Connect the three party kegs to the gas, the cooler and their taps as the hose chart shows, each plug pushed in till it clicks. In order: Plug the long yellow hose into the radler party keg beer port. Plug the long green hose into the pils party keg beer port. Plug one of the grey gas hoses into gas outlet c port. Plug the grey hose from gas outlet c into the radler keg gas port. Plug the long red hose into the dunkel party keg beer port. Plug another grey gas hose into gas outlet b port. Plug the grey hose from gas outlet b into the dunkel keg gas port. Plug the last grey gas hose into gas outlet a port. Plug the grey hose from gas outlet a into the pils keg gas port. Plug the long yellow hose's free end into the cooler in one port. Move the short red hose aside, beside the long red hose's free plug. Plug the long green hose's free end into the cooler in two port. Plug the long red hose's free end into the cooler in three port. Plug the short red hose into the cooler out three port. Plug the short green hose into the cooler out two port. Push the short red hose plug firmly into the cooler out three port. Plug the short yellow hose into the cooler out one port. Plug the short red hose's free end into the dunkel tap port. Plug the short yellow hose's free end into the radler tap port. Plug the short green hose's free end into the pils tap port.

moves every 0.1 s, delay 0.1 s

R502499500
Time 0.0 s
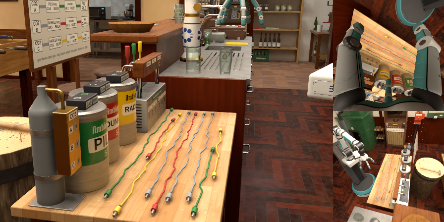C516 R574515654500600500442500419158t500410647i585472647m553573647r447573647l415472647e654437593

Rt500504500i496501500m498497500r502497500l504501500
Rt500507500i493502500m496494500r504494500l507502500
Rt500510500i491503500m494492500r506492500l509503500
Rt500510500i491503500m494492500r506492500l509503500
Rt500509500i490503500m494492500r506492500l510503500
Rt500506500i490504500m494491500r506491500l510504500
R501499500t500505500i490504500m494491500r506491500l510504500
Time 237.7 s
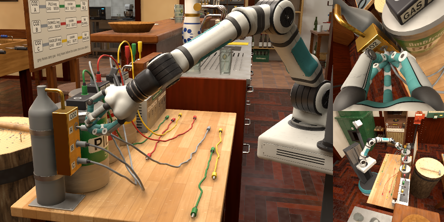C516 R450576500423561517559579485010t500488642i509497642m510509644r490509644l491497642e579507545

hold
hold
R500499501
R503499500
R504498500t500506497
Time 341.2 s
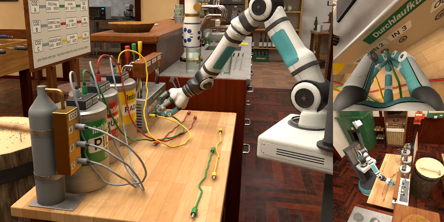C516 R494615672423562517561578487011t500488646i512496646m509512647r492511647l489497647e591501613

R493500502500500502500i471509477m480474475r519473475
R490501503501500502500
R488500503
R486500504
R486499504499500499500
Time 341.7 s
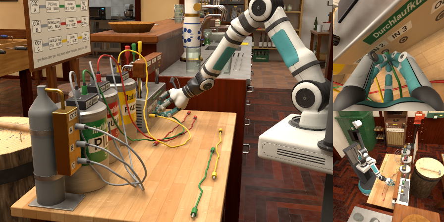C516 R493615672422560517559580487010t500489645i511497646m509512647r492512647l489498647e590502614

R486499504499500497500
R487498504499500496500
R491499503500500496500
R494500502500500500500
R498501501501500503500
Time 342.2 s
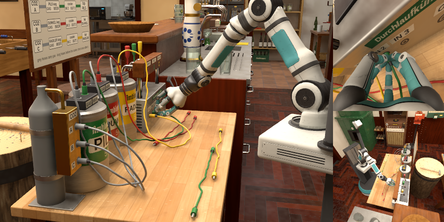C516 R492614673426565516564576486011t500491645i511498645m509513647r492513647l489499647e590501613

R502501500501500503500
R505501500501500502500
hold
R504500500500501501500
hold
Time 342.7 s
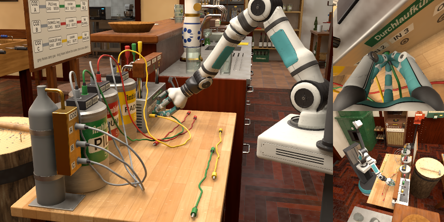C516 R492615672424562517561578487010t500490645i511497646m509511647r492511647l489497647e590501613

hold
R502500500500500499500t500520486i472509477m480474476r519474476
R501499500t500512491i481506485m486482484r514481484l522506483
R502499500t500496498i499500496m497497495r502497495l502500495
Rt500485501i513496500m506509499r493509499l487495499
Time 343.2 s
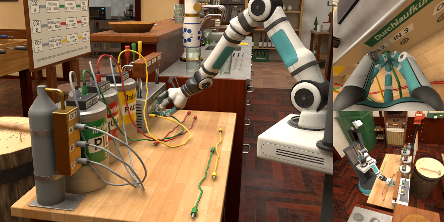C516 R492615672423562517560579487010t500489645i511496646m509511647r492511647l489497647e590501613

Rt500484502i515496501m507512500r492512500l485495500
R503498500t500486503i515496503m508513502r491513502l484495502
Rt500495501i507498502m504506502r496506502l492498502
Ri502499501m501501501r499501501l498500501
Rt500501500i499500500
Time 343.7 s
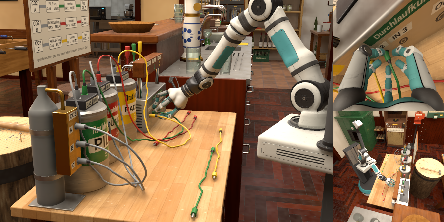C516 R493615672424562517561578486040t500472647i527491647m517523647r483523646l473491647e590501613

hold
R502498500t500499500i501500500m501501500r499501500l499500500
R506495499t500495500i505499500m503504500r497504500l496498500
R510491498
R517486496
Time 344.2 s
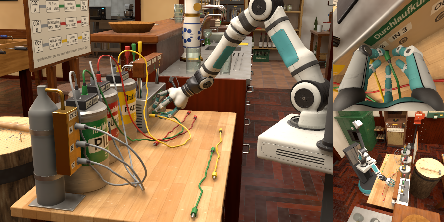C516 R494614672424562517561578486042t500471647i527491647m517523647r483523647l473491647e591500613

R523481495
R528477494
R530477494500501500500
R529483497499506501500
R526490501499511501500
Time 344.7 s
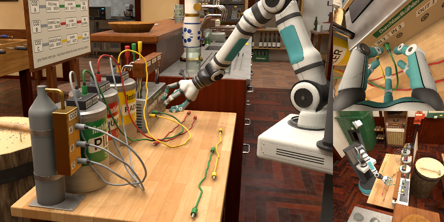C516 R506604670424562518560579486048t500468647i531490647m519526647r481526647l470490647e602493605

R521497506498515500500
R517501509497518499500
R513502510496519497500
R512501511496518496500
R511499513496517495500
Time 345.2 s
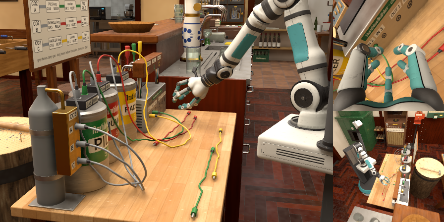C516 R517603673432564536554577466049t500468647i531490647m519526647r481526647l470490647e608490599

R509498514495517494500
R508498513495518493500
R508499512495518493500
R508500511496518494500
R508501511496517494500
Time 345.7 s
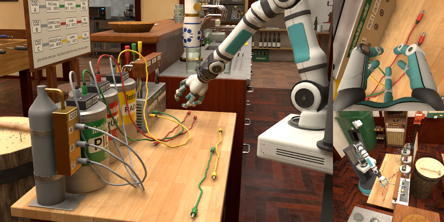C516 R522603681453574548547567443049t500468647i531490647m519526647r481526647l470490647e606490597

R507502511496517494500
R507504511495518494500
R507504513494518495500
R507504513492516496500
R508504513490515497500
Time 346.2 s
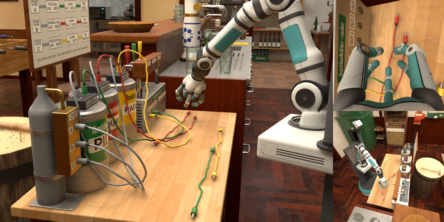C516 R526605687479583552531556424049t500468647i531490647m519526647r481526647l470490647e601492601

R508504514489515498500
R508504514488514498500
R508505514487514499500
R508505515486514499500
R508506515486513499500
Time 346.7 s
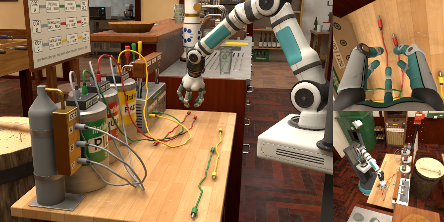C516 R530609694495593537510537408049t500468647i531490647m519526647r481526647l470490647e595497609

R508507513487511500500
R508507512489510500500
R507508510491508500500
R506510508493507500500
R504513505496504500500
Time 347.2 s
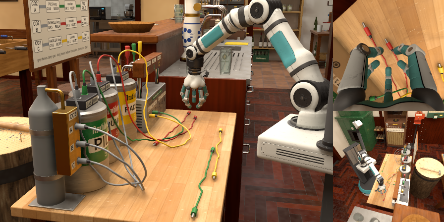C516 R534613700501599515490515402049t500468647i531490647m519526647r481526647l470490647e591504621

R502514503
R501512501
R501508500
R501504500
hold
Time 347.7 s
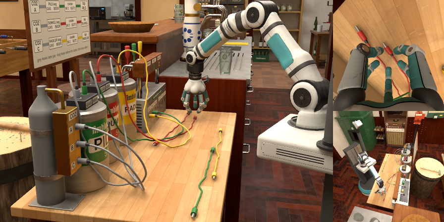C516 R535620702502599511487511402049t500468647i531490647m519526647r481526647l470490647e590508625

hold
hold
R502509500
R503518500
R503520500
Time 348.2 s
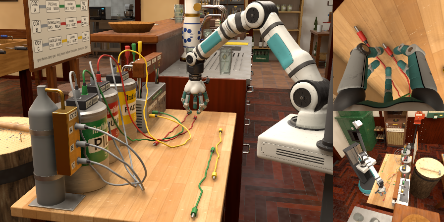C516 R535621702501599512487512402049t500468647i531490647m519526647r481526647l470490647e589509625

R501515500
R501510499
R500507499
R501504500
R501502500t500501500i498500500m498498500r502498500l503501500
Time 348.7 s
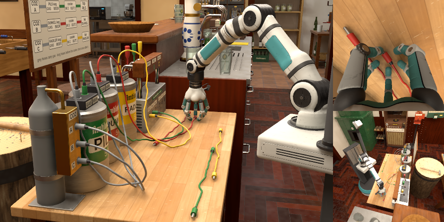C516 R536629702501599512487512402049t500467647i531490647m519526647r481526647l470490647e588511627

Ri494501500m497495500r503495500l506502500
Ri491503500m495493500r505493500
Ri495502500m497496500r503496500l506502500
R501501499501500500500i494502500m497496500r503496500l506502500
R501502499502500500500t500503499i497501499m499498499r501498499l503501499
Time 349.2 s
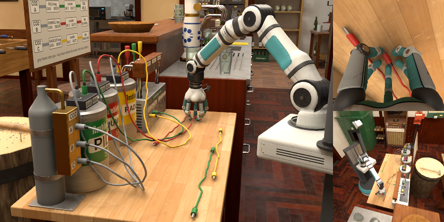C516 R536630702501599512487512402039t500468647i524492647m515520647r485520647l475492647e587512628

Rt500506498i494502497m497496498r503496498l505502497
R501502499502500500500m497496498r503496498l504502497
R501501499502500499500m498497498
Rr501499499
hold
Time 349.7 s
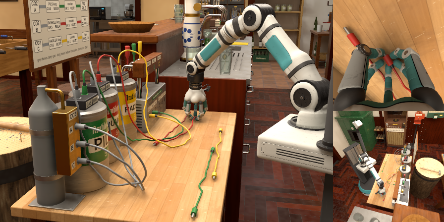C516 R536630702502599515487515402029t500472646i518494644m512516645r488516645l482494645e587511627

R501500499
hold
R501500499501500500500t500501500m499500500
R501501498508500499500i501499501m500501501r500501501l499499501
R501501497514500498500t500499500i502499501m501501501r499502501l498499501
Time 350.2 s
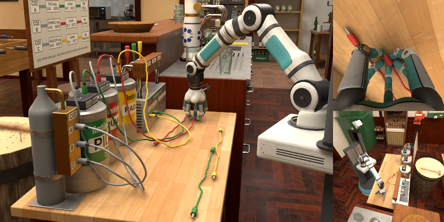C516 R536630702502599516487516402029t500472646i518494644m512516644r488516644l482494644e587511626

R501501497517500498500t500501500i501500501m501501501r500501501
R501501497517500498500
R500501497518500498500t500501500
R500501497518500498500
R500501497518500498500r499503502
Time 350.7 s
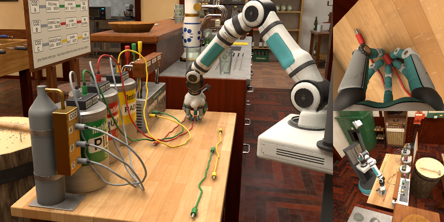C516 R536630701506590544488544411027t500473646i519494645m511515644r489515644l480493645e586507619

R501502498518500497500i501500500m501503502
R501502498518500497500
R501502498517500498500
R500502499511500499500
R501503501505500500500
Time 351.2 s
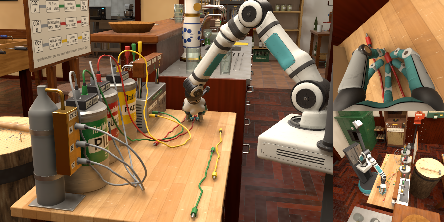C516 R536629700510571569491570429026t500473646i520494645m512514644r489514644l480493645e581507615

hold
hold
hold
R501503502t500503499i495501498m498501500r501500500l504502498
Rt500508497i489503495m494495497r505495497l511504495
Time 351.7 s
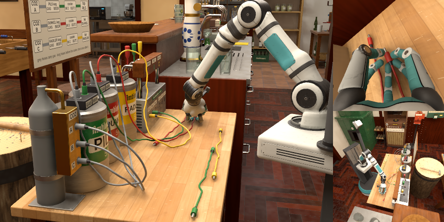C516 R535629700510569572491573432025t500473646i520494645m512513644r489513644l480493645e581507614

Rt500513494i483505490m490489492r509489492l517506490
Ri486505492m490490492
Rt500507497i487505493m490492493r509491493l512504493
hold
Rm491492494
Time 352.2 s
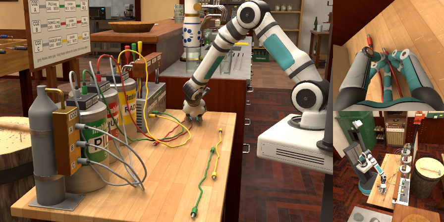C516 R535629700510569572491573432010t500485640i512495642m510508642r491508641l488496642e580508615

Rt500503499l513505493
Ri487506492m490492493
Rr510492493
R501498500t500503499i486506492m490491493r510491493
R501494500l514505492
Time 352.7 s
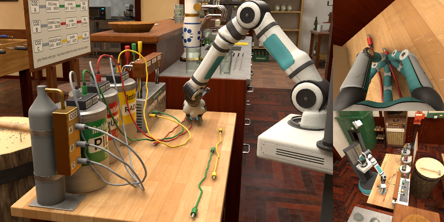C516 R535629700510568572491573432010t500486641i512495643m510508642r491508642l488496643e580508615

R501488500t500503499i486506491m489491492
R501482500t500504499i485506491m489490492r511490492
R501477500l515505491
R501474500t500504498
R501479500t500505498i484507490m488489491r512489491l516506490
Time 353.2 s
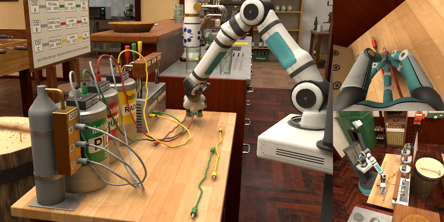C516 R535622700510568573491573432009t500487642i512495644m510508643r491508643l488496644e583504612

R501489500
hold
Rt500505497i483507489
Rr512488490l517506489
R499498500499498500500
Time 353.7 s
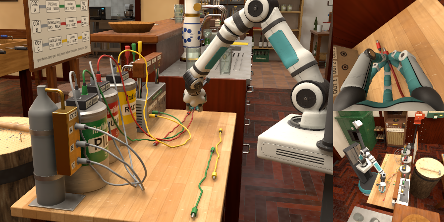C516 R535617700510568573491573432008t500487642i512495645m510508644r491508644l488496644e586502610

R496496499498492500500
R494493499497487500500m487488490
R492491498496484500500
R491492497495483500500
R491492497496482500500t500505497
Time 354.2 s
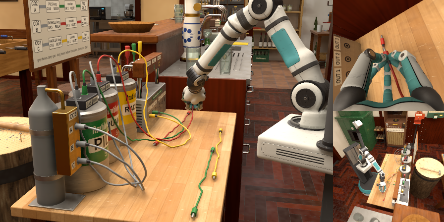C516 R532615700498571570503570429008t500488642i512495645m510507644r491507644l488496644e590499609

R491493497496482500500
R491494496497482501500
R492495496498482501500
R493496495498481501500
R493497495498481502500
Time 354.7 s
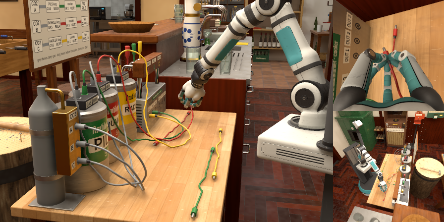C516 R526612698476575561527566430008t500488642i512495645m509507644r491507644l488496644e596496607

R493497494499482503500
R493498494500482503500
R494500493501482503500
R494501493501482503500
R494502492502482503500
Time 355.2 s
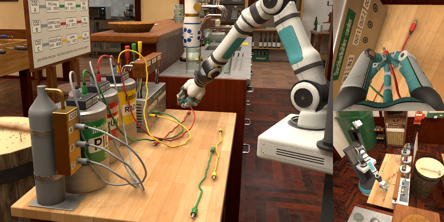C516 R521611694454574548547567442008t500488642i512495645m509507644r491507644l488496644e600495608

R494502491502482504500
R494502490502482505500
R494504490503483505500
R493505490504483505500
R492506489504483505500
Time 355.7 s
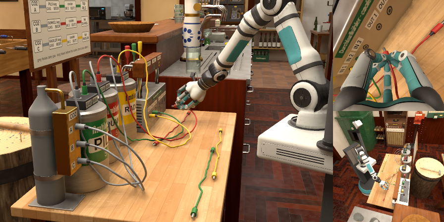C516 R517613689435569533558573463008t500488642i512495645m509507644r491507644l488496644e600496612

R491505490504485505500
R490505491504487505500
R489504493503490504500
R488503497502493503500
R485500500
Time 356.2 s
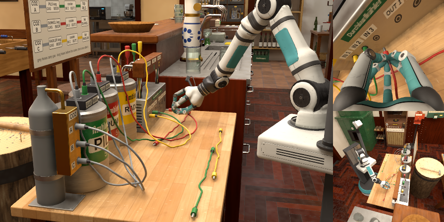C516 R511616684423561519559579484008t500488642i511495645m510507644r491507644l488496644e598500618

R486499502
R489498502
R494499501
R497499501
R499499501
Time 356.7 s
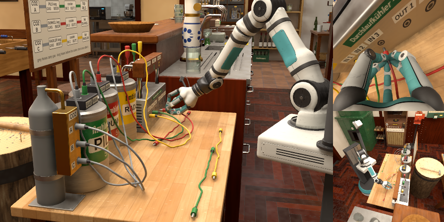C516 R504616684422560517558580486008t500488642i511495645m510507644r491507644l488496644e595502619

R500499500
hold
hold
R496498500501499501500
R492497501
